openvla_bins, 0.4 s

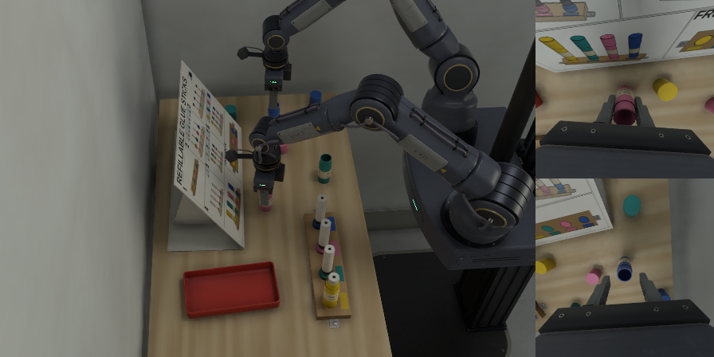R 18 -227 1904, -1 65 76, 7 -76 64, 52. L -4 42 1762, -1 64 76, 15 -75 64, 33. Base. Camera 1430, 1 -64 -77

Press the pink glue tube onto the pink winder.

128 128 128 128 128 128 121 130 121 118 128 128 128 54 128 128 128
